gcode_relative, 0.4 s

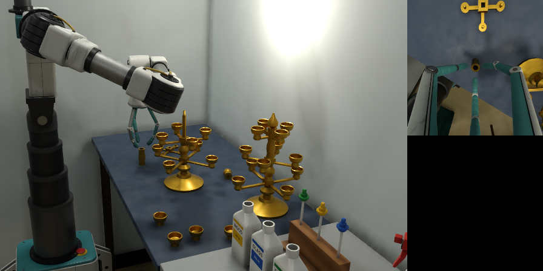R 344 -46 91, 1 0 -100, 18 -98 0, 42, tips 0 -28 199, 23 13 199, -24 14 200. Base. Camera -6 -1597 719, 34 87 -35, 93 -35 2

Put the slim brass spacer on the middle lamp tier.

G91 G1 X0.7 Y-0.3 Z-6.6 A0.0 B0.0 C0.0 S41.8
